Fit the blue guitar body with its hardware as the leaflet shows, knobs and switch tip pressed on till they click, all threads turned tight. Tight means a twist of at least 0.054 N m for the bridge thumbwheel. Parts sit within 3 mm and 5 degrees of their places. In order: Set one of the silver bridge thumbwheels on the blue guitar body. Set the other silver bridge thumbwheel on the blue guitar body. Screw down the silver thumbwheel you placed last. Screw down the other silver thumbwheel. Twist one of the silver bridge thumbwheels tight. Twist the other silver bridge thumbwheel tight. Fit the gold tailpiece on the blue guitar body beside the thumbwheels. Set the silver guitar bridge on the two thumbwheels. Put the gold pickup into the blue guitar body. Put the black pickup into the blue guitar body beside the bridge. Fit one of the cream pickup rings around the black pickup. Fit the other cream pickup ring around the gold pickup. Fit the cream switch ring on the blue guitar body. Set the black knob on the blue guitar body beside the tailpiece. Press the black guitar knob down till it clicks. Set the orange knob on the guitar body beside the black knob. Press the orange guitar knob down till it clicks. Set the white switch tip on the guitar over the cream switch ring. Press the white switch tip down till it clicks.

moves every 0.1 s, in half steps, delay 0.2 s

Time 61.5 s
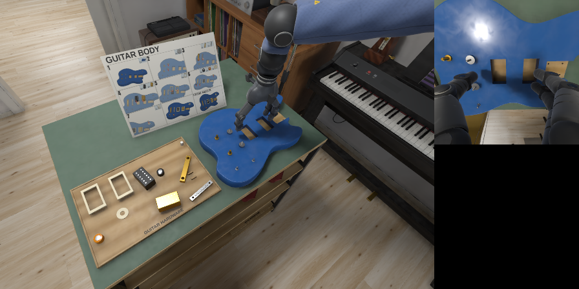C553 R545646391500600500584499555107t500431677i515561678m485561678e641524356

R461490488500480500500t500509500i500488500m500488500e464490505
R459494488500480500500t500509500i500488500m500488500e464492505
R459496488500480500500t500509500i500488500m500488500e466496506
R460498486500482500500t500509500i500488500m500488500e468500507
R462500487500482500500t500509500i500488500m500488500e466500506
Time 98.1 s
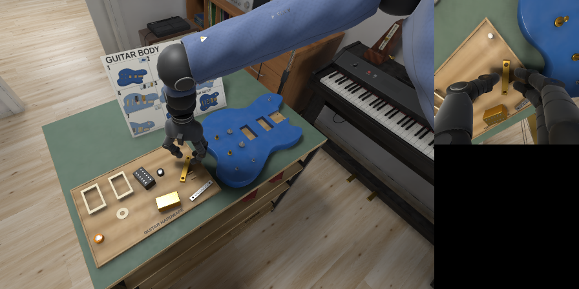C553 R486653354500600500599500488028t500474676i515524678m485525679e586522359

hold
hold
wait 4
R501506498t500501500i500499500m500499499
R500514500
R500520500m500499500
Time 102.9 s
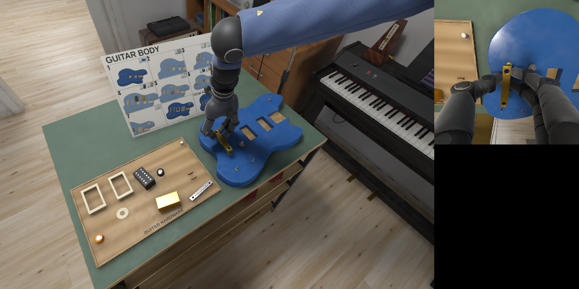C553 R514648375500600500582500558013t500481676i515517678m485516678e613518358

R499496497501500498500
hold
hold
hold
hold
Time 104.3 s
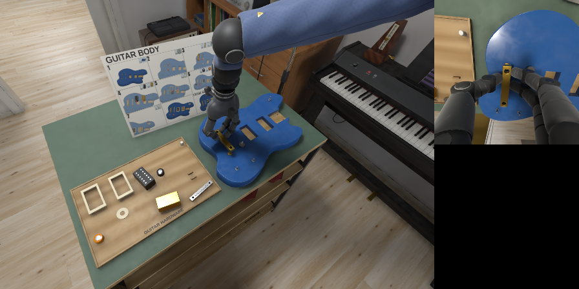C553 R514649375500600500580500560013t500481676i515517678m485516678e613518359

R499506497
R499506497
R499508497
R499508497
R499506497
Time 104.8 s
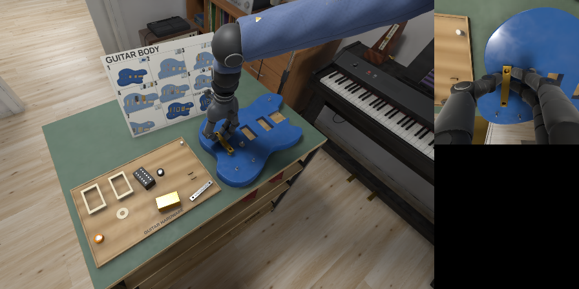C553 R514652375500600500580500560013t500481676i515517678m485516678e612520359

R499504497
R499504497
hold
hold
hold
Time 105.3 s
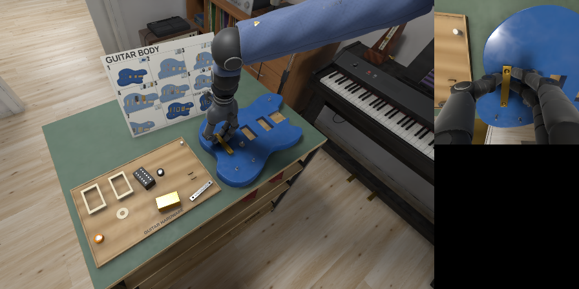C553 R514654375500600500580500560013t500481676i515517678m485516678e612521360

R499498497t500504499i500496499m500496499
Rt500500499i500499500m500499500
Rt500498500i500502500m500502500
Rt500497500i500503500m500503500
Rt500497500i500504500m500504500
Rt500497500i500504500m500504500
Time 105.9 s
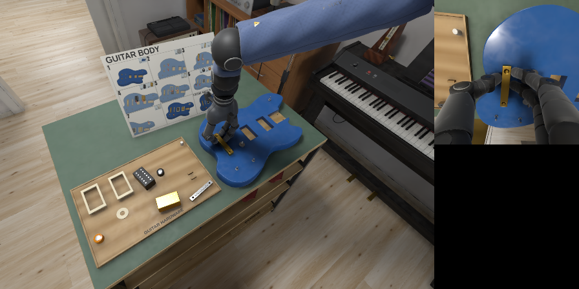C553 R514654375500600500580500560017t500478676i515519678m485518678e612521360

Rm500504500
R500496496i500502500m500503500
R500482496
R499466493500502500500i500501500
R493460472500514500500
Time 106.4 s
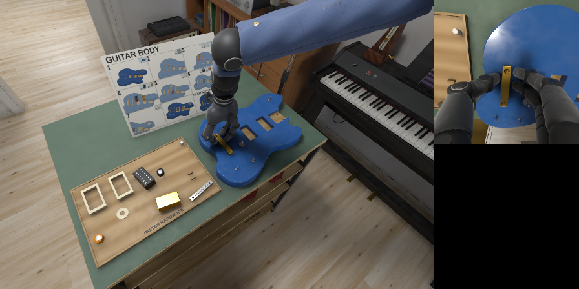C553 R514653375500600500580500560025t500475676i515523678m485523678e612521360

R485464447500530500500
R480478429500550500500e497514505
R479496422500568500500
R481508423500576500500
R482510425500578500500
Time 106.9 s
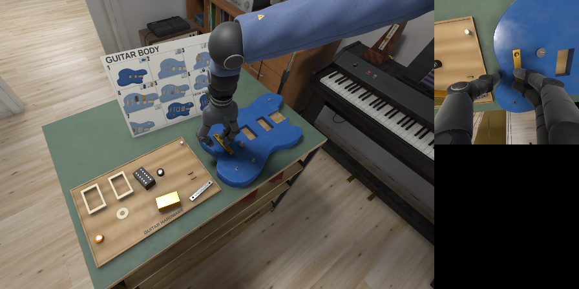C553 R511647361500600500596500529025t500475676i515523678m485523678e612521360

R481510427500578500500e478522509
R481512427498578499500e476518509
R481512427498574499500
R483514432500566500500
R485512442500554500500
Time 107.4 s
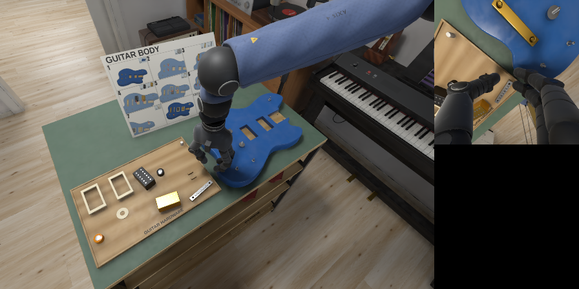C553 R506650342500600500591500459025t500475676i515523678m485523678e605526362

R490510455500538500500
R492506470498524499500
R497502483498512499500
R499500493
hold
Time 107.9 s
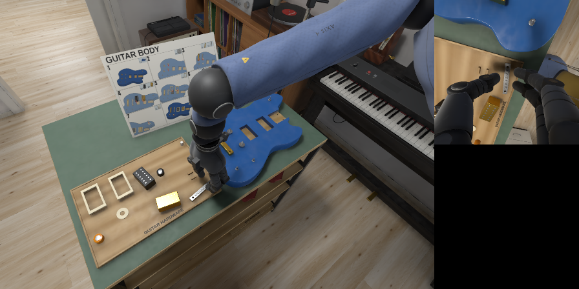C553 R504653332501600500573500432025t500475676i515523678m485523678e600529363

hold
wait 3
R497504496502502501500t500499500m500499500
R497514496t500506498i500495498m500494498
R497520496500502500500t500502500i500498500m500498500e497516505
R499524497t500508498i500493498m500493498e500512504
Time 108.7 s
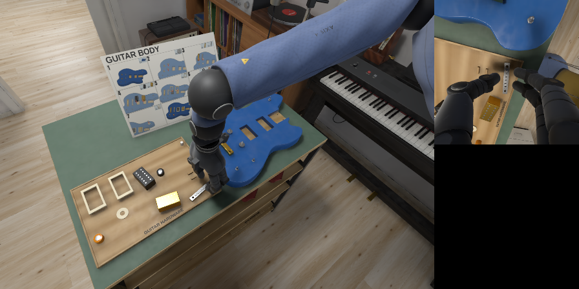C553 R504654332500600500573500432025t500475676i515523678m485523678e599531363

R500524496t500499501i500500501m500501501e499520506
R500524496t500507498i500495499m500494498e501520507
R499520497t500497502i500503501m500503501
R499514497
R499508497i500503501
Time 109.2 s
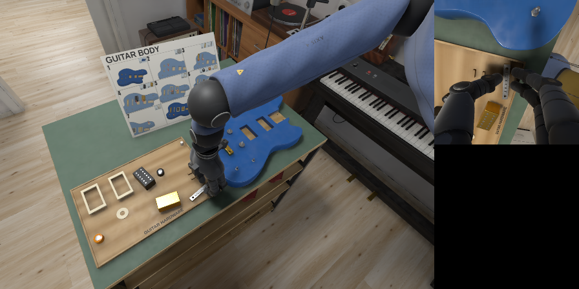C553 R504661332500600500572500431016t500480675i515519677m485518677e598534364

R501504498
R501502498t500499500
R499500497
hold
Rt500499500
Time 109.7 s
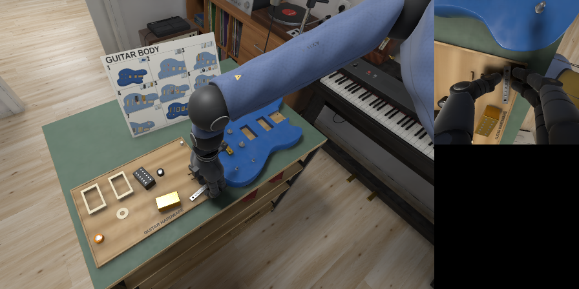C553 R504663332500600500572500431020t500478676i515521678m485521678e597535365

Rt500504500i500496500m500496500
Ri500495500m500495500
Rt500505500
Rt500505500i500495500m500495500
Rt500505500i500495500m500495500
Rt500501500i500499500m500499500
Rt500504498i500498498m500498498
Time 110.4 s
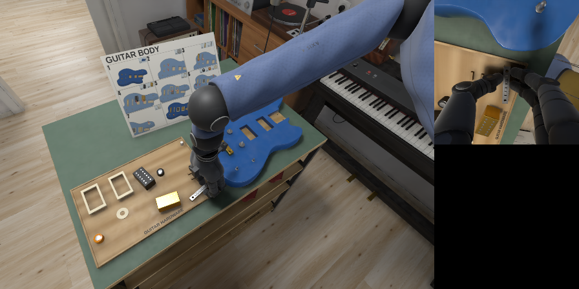C553 R504663332500600500572500431012t500482677i515516678m485516678e597535365

Rt500507497i500496498m500496498
Rt500508496i500494497m500494497
Rm500494498
Ri500494498
hold
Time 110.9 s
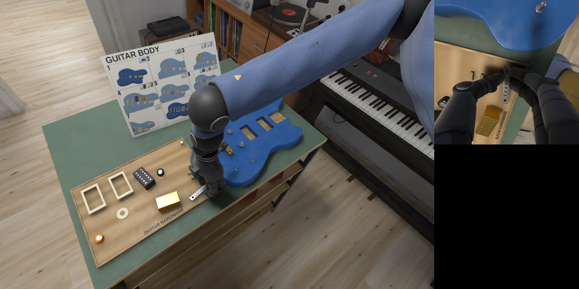C553 R504663332500600500572500431010t500483676i515515678m485515678e597535365

hold
R499492497
R499486497
R500472500
R503458504500496500500
R511444523500478500500
R522438548500458500500
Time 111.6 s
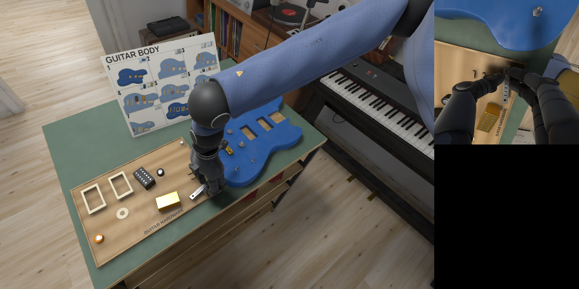C553 R504658333500600500573500432010t500483676i515515678m485515678e599532364

R530446567500442500500e561464489
R536460579500432500500e561470489
R536472583500430500500e550464484
R537480581500428500500e543466483
R539484582501428498500e539478487
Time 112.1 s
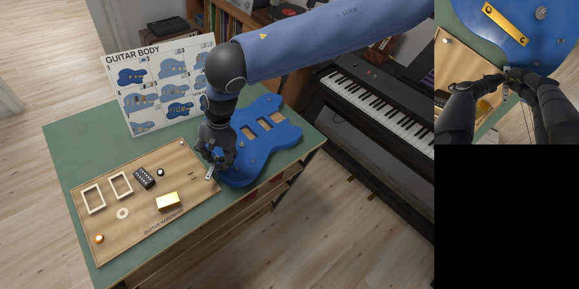C553 R511647349500600500596500472010t500483676i515515678m485515678e611525361

R539490585503426499500e537490493
R539494587502428501500e534494494
R538498580500436500500
R532500568503448499500
R521500550503464499500
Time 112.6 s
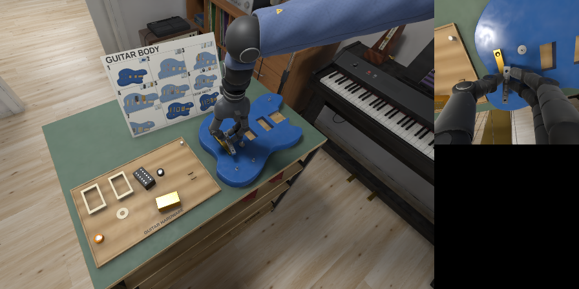C553 R523645374500600499591501542010t500483676i515515678m485515678e623518358

R512500530502478501500
R507500514
R505498504501496498500
hold
hold
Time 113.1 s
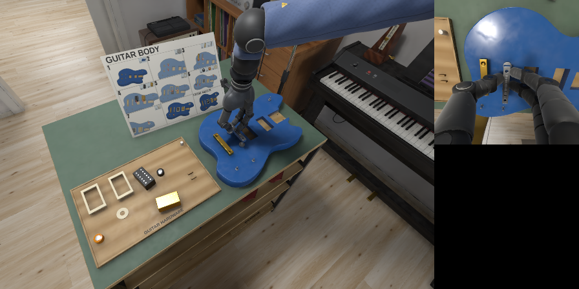C553 R527646383500600500581500558010t500483676i515515678m485515678e625518357

hold
R499498497
hold
hold
hold
hold
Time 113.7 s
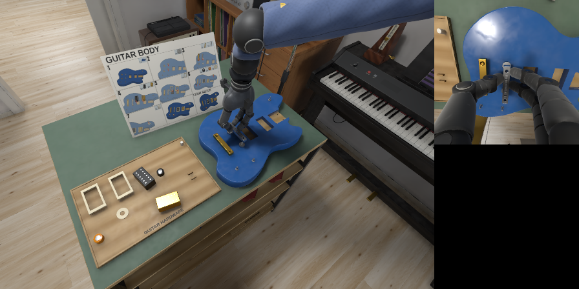C553 R527646383500600500581500559010t500483676i515515678m485515678e624518357

R499502497502502501500
R499506497
R499508497500502500500
R499508497
R499508497
R499508497
R499506497
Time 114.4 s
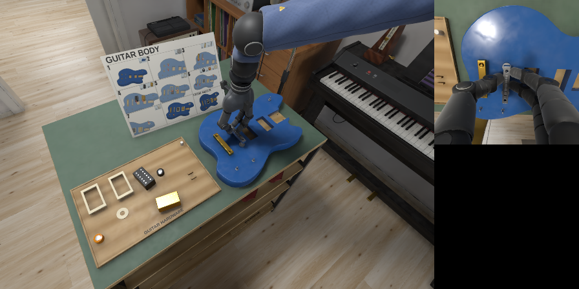C553 R526649383500600500582500558010t500483676i515515678m485515678e624520358

R499508497
R499508497
R499506497
R499504497
R499502497
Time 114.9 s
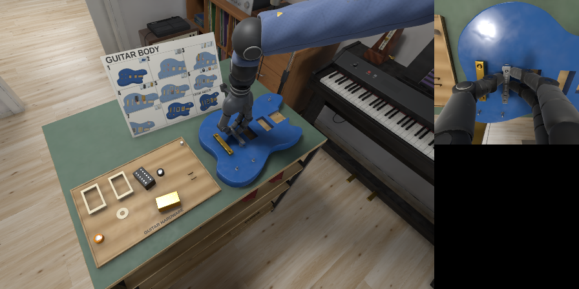C553 R527652383500600500582500558010t500483676i515515678m485515678e624522359

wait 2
R499498497t500506498i500496498
Rt500502499i500498499m500498499
R499498497t500499500i500501500m500501500
Rt500498500i500502500m500502500
Rt500497500i500503500m500503500
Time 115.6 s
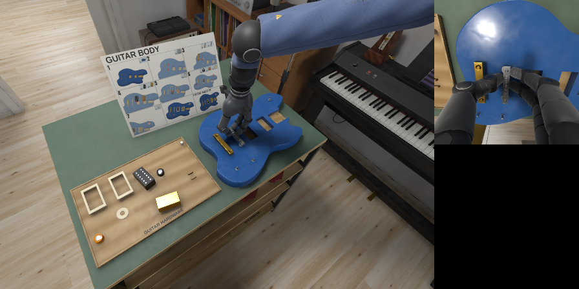C553 R526653383500600500582500558012t500481676i515516678m485516678e623522359

Rt500497500i500503500m500503500
R499496497i500503500m500503500
R499482497t500490500i500511500m500511500
R495466491500502500500t500485500i500515500m500515500e501484494
R481456471500514500500e493480492
R460456448500530500500m500508500e478484496
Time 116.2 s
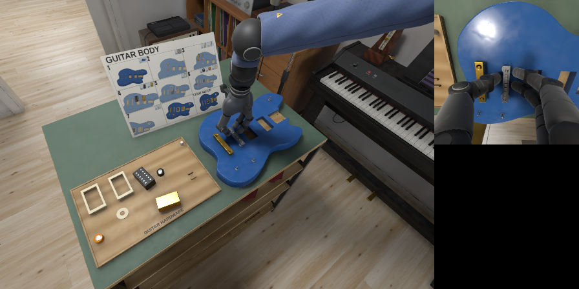C553 R526650382500600500582500557032t500472676i515526678m485526678e624520358

R440468425500548500500e462492502
R427482410500562500500i500502500
R427498406500570500500
R430506409498572499500
R433508413498574499500e433520510
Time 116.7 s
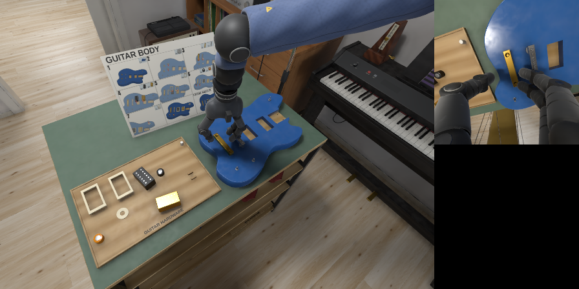C553 R511643363500600501599500514048t500464676i515534678m485534678e613518359

R433510413499574502500e432520508
R434512416499574502500e430524507
R433514413500574500500
R432516410500576500500
R428520409499576502500
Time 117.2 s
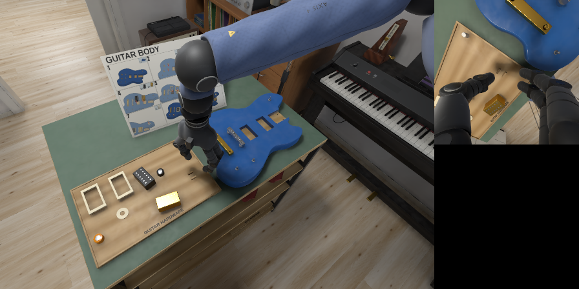C553 R493647340500600500585500448048t500464676i515535678m485534678e592523360

R431520412499568502500e414530495
R443518424500554500500
R457512442500538500500
R471510462499524502500e464504492
R483506479499512502500e480488491
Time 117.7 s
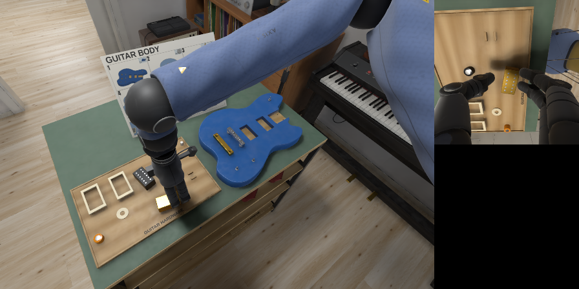C553 R477652320500600501545500411048t500464676i515535678m485534678e570530359

R492500489e489482490
R498498495500502500500e496486494
Re501494498
R499498497
hold
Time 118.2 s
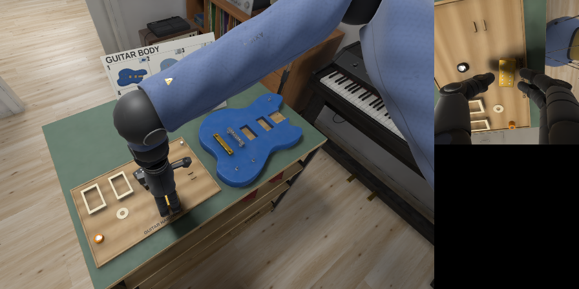C553 R475653317500600500539500408048t500464676i515535678m485534678e567526356

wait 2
R499504497
R501512498500498500500
R501518498
R499520497
R499518497
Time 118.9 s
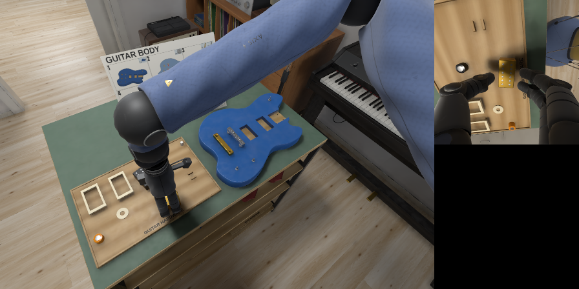C553 R475655317500600500540500408048t500464676i515535678m485534678e566527357

R500514496
R500508496
R499504497
hold
hold
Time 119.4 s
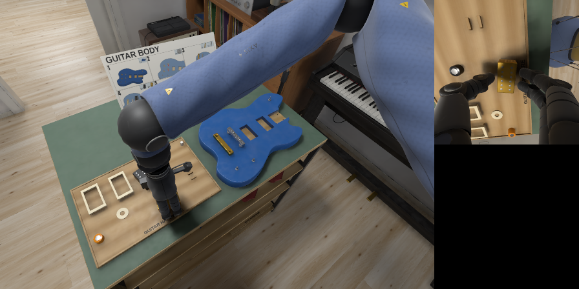C553 R475659317500600500540500408048t500464676i515535678m485534678e565530358

hold
Rt500508500i500492500m500492500
Rt500511500i500489500m500488500
Rt500511500i500489500m500488500
Rt500501500i500501500m500499500
Rt500505498i500498499m500497498
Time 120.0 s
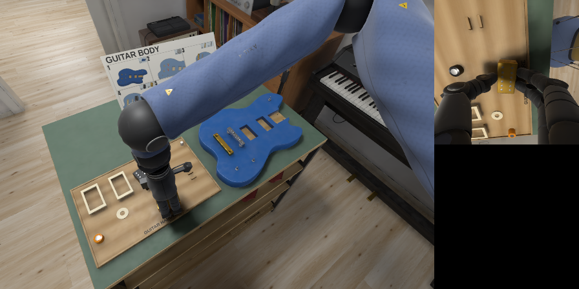C553 R475660317500600500540500408035t500471677i515528678m485528678e565530358

Rt500511496i500493498m500493497
Rt500514495i500490497m500490496
Rm500490497
Rt500514496i500489497m500488497
hold
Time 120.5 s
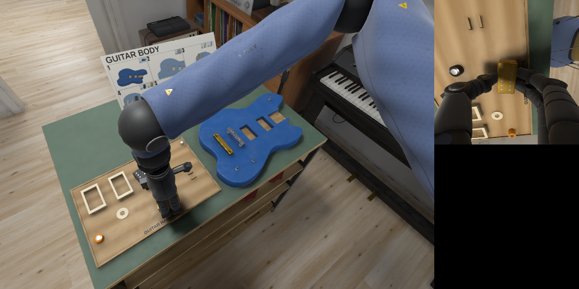C553 R475660317500600500540500408033t500472676i515528678m485527678e565530358

hold
R499492497
R499484497
R504472502
R513462510500502500500e525476499
R535456530500512500500e553474505
R556456551500522500500e581480512
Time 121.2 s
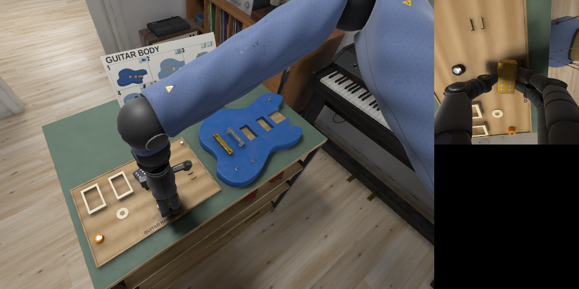C553 R476656318500600500540500408033t500472676i515528678m485527678e568527357

R573460570500530500500e602488517
R585464582500536500500e615490514
R590468587500540500500
R592474586499542497500
R592478586499546497500e611506504
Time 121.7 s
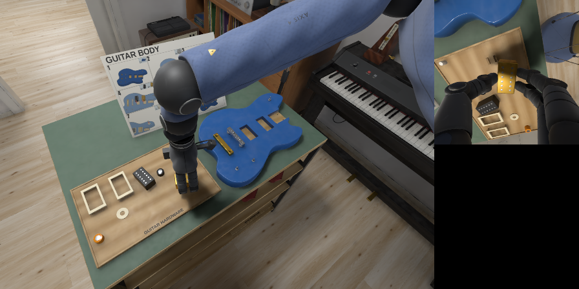C553 R493646335499600500516500401033t500472676i515528678m485527678e596523360

R591480587501548498500e604498496
R591482587503548499500e594474483
R591486587501548498500e590480483
R591486587501546498500e590504487
R593492588501546498500e588520491
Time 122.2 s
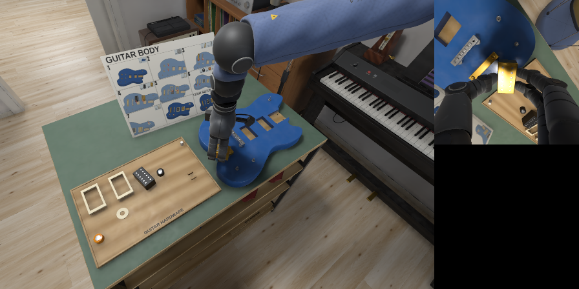C553 R519641360499600500473500404033t500472676i515528678m485527678e624520358

R593498588501546498500e582522490
R591500587503544499500e573524490
R591508587503542499500e567526490
R589514584501540498500e557530492
R575522571501532498500e542530495
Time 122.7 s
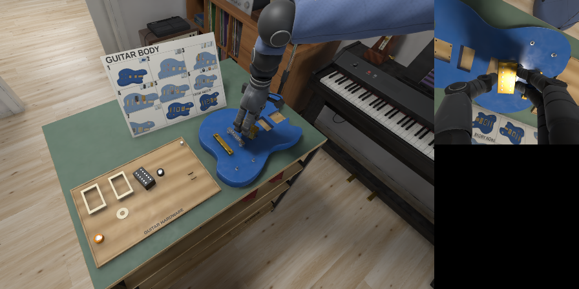C553 R541641382499600499438499421033t500472676i515528678m485527678e643524356

R555526552503522499500
R532522531503514499500
R517518515503508499500
R506508505
hold
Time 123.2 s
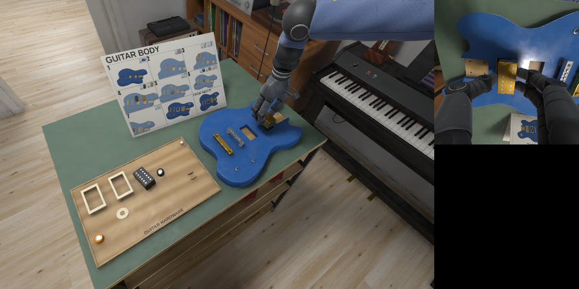C553 R559647399499600499420499440033t500472676i515528678m485527678e654531354

R499498497501500498500
hold
hold
hold
hold
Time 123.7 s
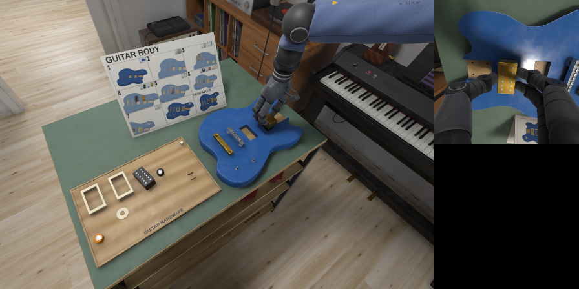C553 R560649400500600500419500441033t500472676i515528678m485527678e654532354

hold
hold
R497494496
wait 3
R497498496
R497502496
R497504496
R499506497
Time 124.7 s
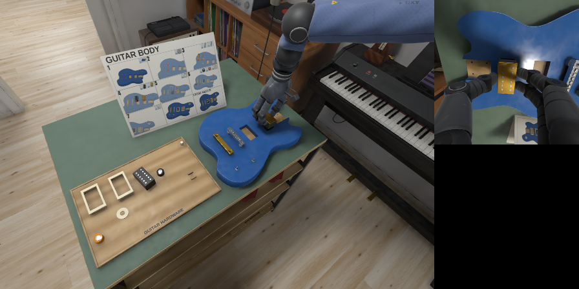C553 R560649400500600500419500441033t500472676i515528678m485527678e654532355

R499506497
R499506497
R499506497
R499506497
R499506497
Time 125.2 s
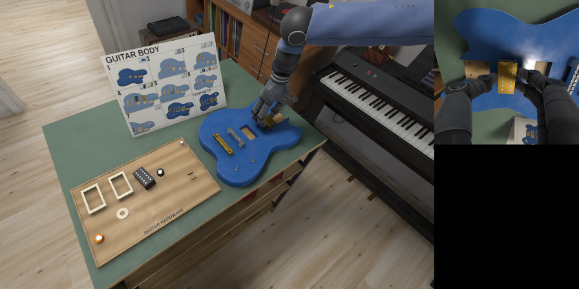C553 R560652400500600500419500441033t500472676i515527678m485527678e653533355

R499506497
R499504497
R499504497
hold
hold
